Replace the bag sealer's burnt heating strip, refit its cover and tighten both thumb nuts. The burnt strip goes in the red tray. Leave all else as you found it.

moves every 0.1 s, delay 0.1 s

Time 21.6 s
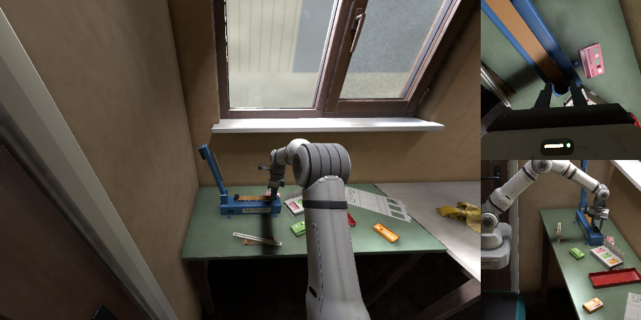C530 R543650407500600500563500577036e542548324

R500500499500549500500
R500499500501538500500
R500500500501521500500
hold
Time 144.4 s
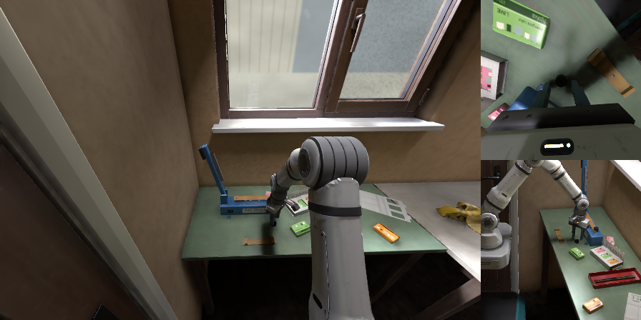C530 R541665381500600500433500425038e541540315

R500512500500503500500
R500515499500504500500
R499514499
R499511500500502500500
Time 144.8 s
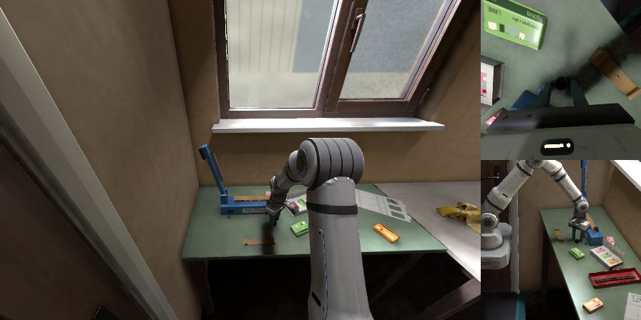C530 R540669381500600500430500428038e541542318

R500506500
R500502500500501500500
hold
R500500500
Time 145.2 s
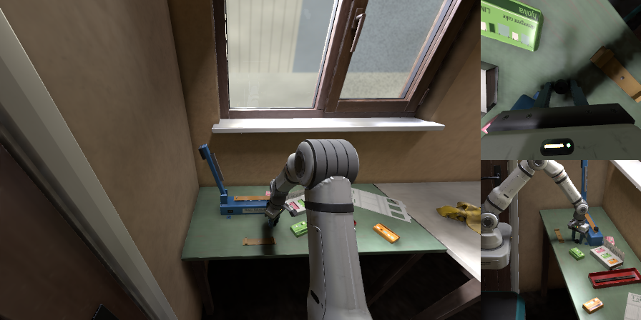C530 R540672381500600500429500429038e541543319

hold
hold
R500499500500500500486
hold
hold
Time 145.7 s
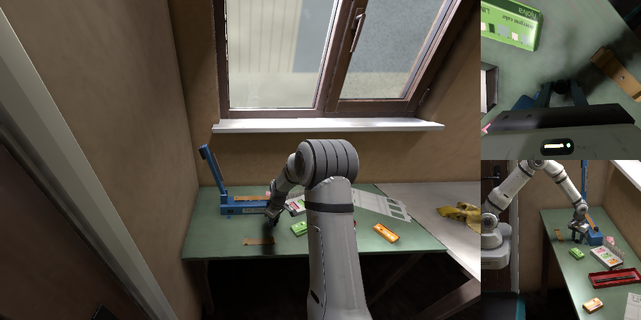C530 R540672381500600500429500429035e541543319

hold
hold
hold
R500499500500500501496
R500495500500497501500
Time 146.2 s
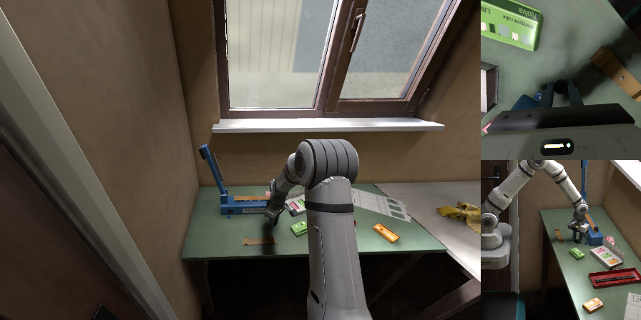C530 R540672381500600500429500429026e541543319

R500489500500492500500
R500476499500483500500
R500464499500475500500
R500453500500467500500
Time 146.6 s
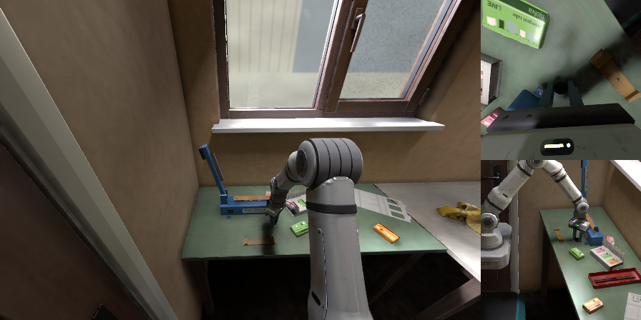C530 R540663381500600500446500416026e541539314

R498449501500461500500
R491454505500457500500
R483464509500455500500
R472478515500454500500
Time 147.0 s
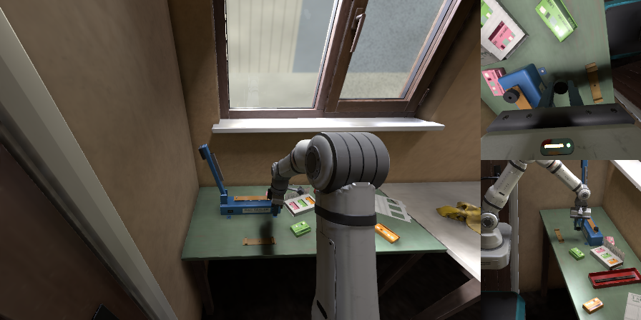C530 R537645383500600500501500400026e539534306

R465488519500453501500
R461496522500453501500
R459499523500454501500
R458500523500454500500
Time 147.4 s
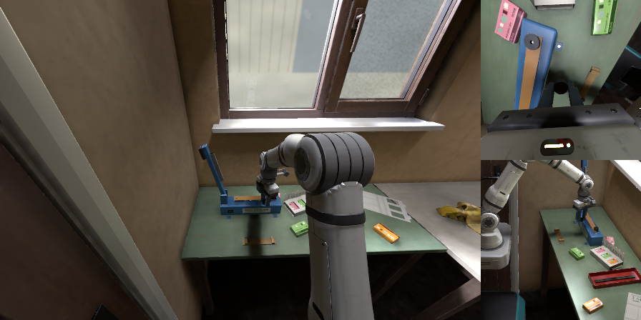C530 R524642390500600500555500416026e533538311

R458500523501453501500
R458499523501453501500
R459500522500454501500
R461503521500458500500
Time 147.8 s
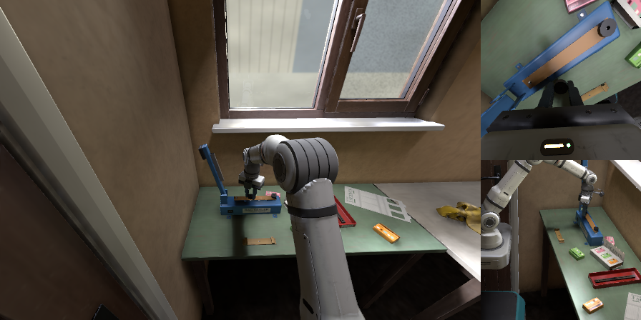C530 R507642400500600500594500467026e526544318

R465507518500464501500
R476510511501477501500
R487511504501489501500
R496508500
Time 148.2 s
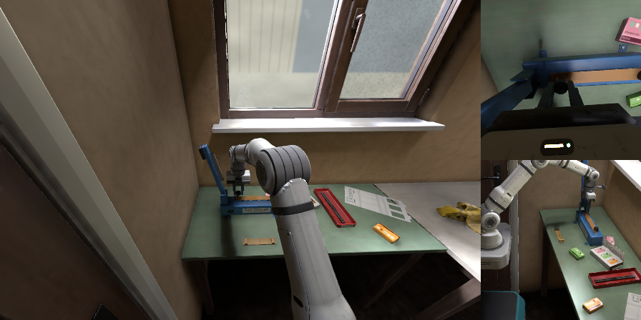C530 R495645406500600500600500509026e520550323

hold
hold
hold
hold
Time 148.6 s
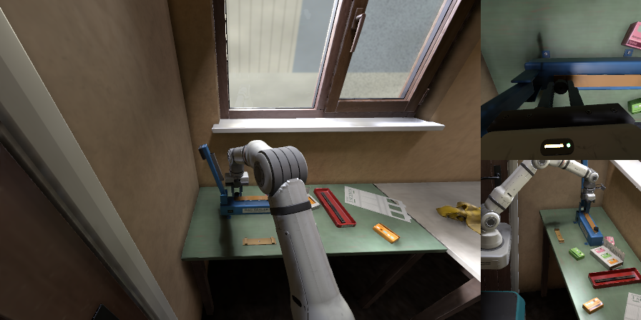C530 R494646406499600500600501510026e520550324

hold
R500501500
R500503500
R500505500
R500506500
R500506500
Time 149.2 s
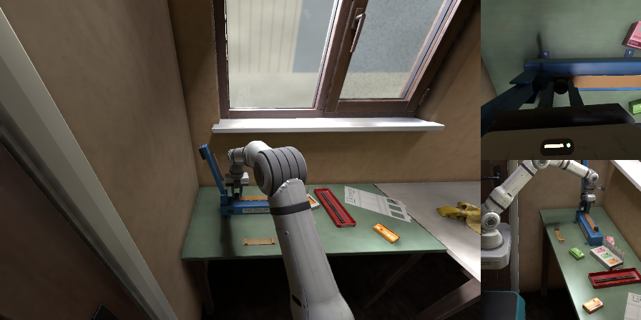C530 R494648406499600500600501510026e520551324

R500505500
R500503500
hold
hold
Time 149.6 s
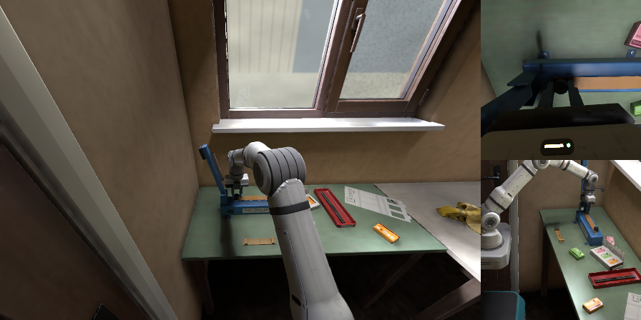C530 R494649406499600500600501510026e520551325

R501501500500507500500
R501501500500514501500
R500501501499517502500
R500501500499518503500
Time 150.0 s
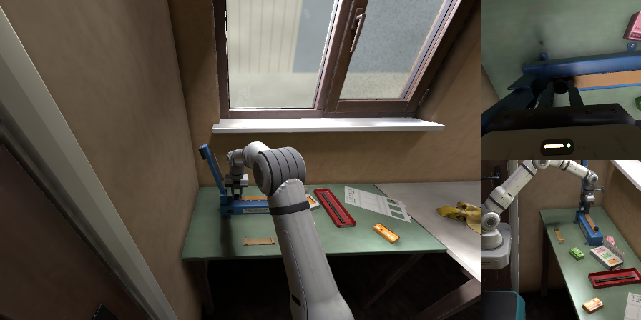C530 R494649406499600500600501495026e520551325

R500501500499525503500
R500501501499532503500
R500501501499542503500
R500501501499549502500
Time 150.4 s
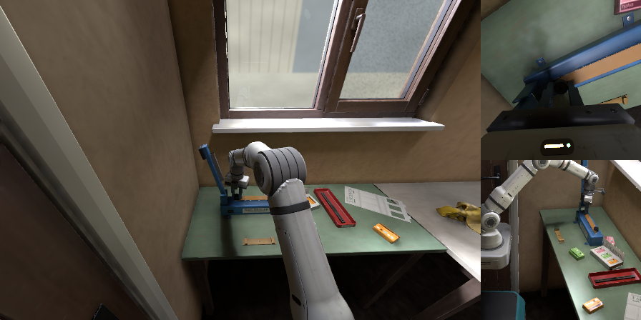C530 R494649406498600500589502455026e520551325

R500501500498554502500
R500501500498555502500
R500501500498555501500
R500501500498554501500
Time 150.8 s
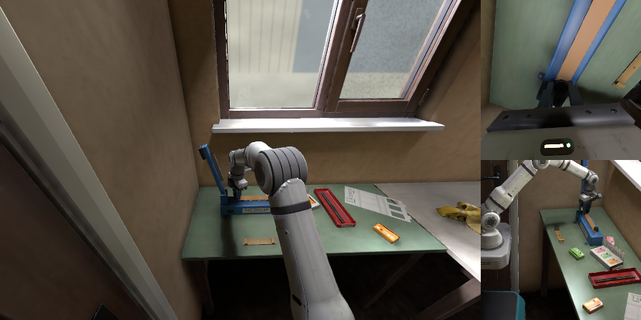C530 R494649406496600501526502403026e521551325

R500501500497554501500
R500501500496554501500
R500501500496554500500
R500501500496554500500
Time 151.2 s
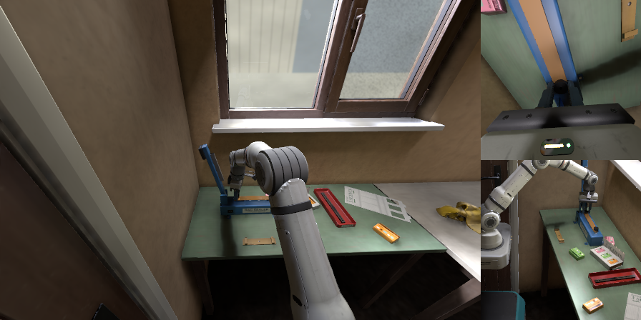C530 R494649406496600502453500412026e521550324

R500501500496554501500
R500501500496555501500
R500501500495555501500
R500501500496554502500
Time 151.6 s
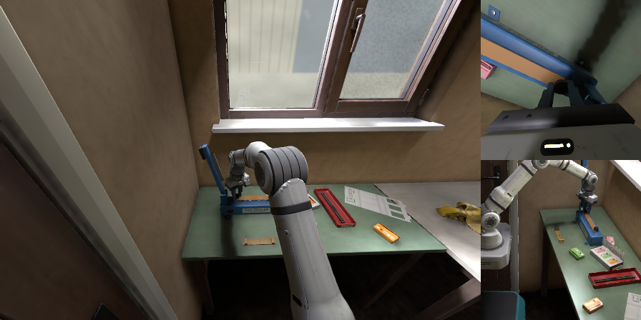C530 R494649406497600502409498459027e520551324

R500501500496554502500
R500501500497554502500
R500501500497554502500
R500501500497553502500
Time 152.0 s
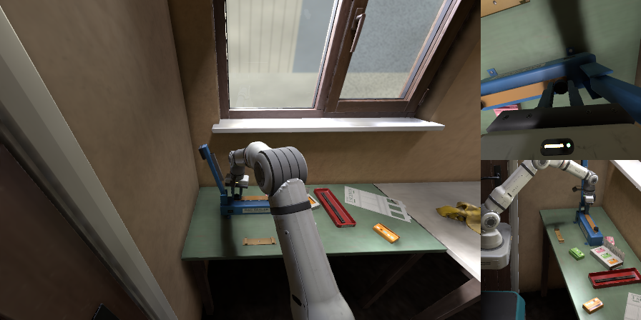C530 R494649406497600501405497531026e520551324

R500501500497547502500
R500501500498538501500
R500501500499523501500
hold
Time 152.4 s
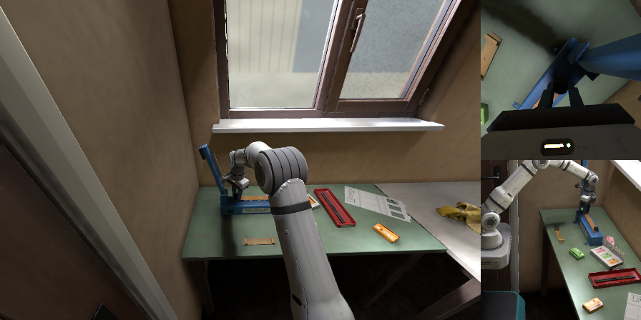C530 R494649406496600501435497576026e521551325

hold
hold
R500501500499500501510
R500501500499500501509
hold
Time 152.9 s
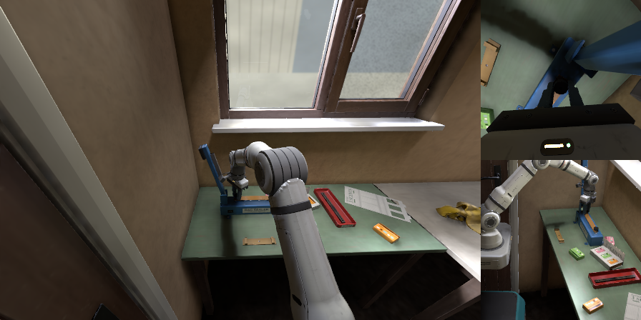C530 R494650406496600500436497577036e521551325

hold
R500499500500491500500
R500499500501478500500
R500499500502463500500
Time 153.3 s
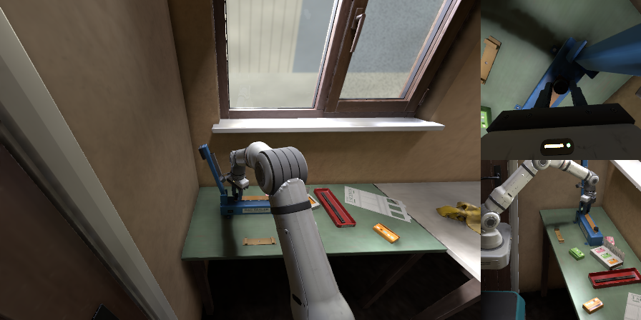C530 R494650406496600500426497567035e521551325

R499499499502452500500
R499499500502445500500
R500500500502443500500
R501500500502443501500
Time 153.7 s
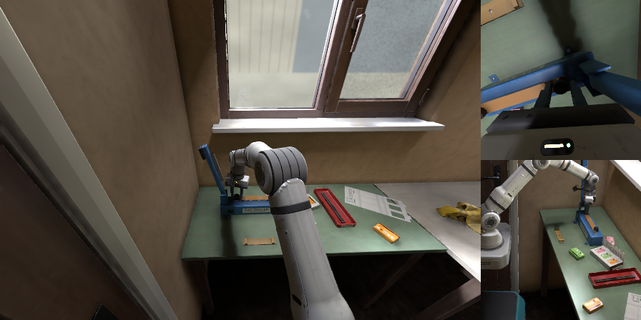C530 R494649406496600500400496502035e521551325

R500500500502443501500
R500499500503443501500
R500500500503443500500
R500499499503443500500
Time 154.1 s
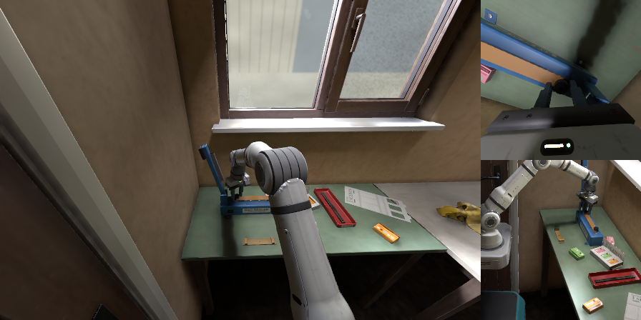C530 R494649406495600500428497430035e521551325

R500500500502442500500
R500500500502442500500
R500500500502443500500
R500500500503443501500
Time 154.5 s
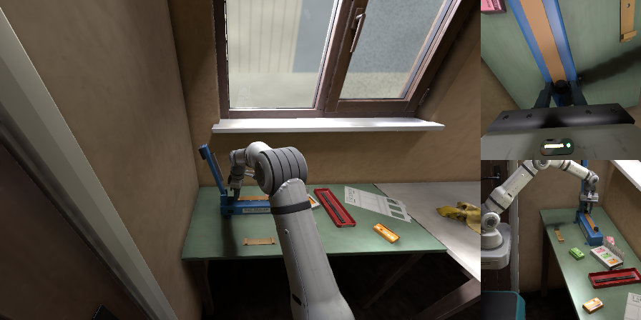C530 R494649406496600500500500400035e521551325

R500500500503443501500
R500499500503443500500
R500499499502443500500
R500499499502442500500
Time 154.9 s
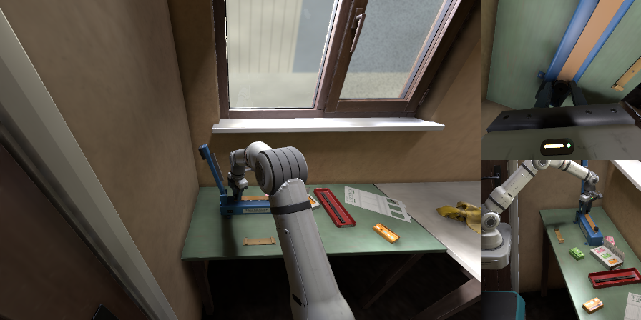C530 R494649406496600500571503430035e521551325

R501500500502442501500
R500500500503447501500
R500500500502455500500
R500500500502468500500
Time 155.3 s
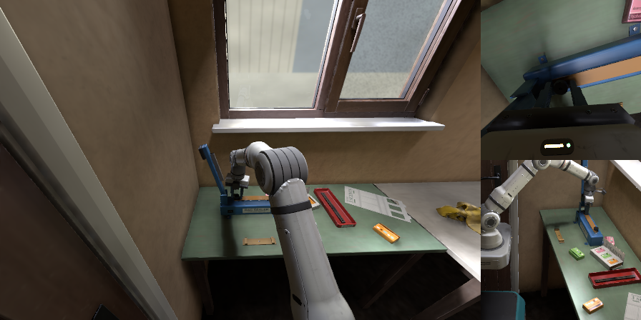C530 R494649406496600500600504496035e521551325

R499500500501484500500
hold
hold
hold
R501500500500500500488
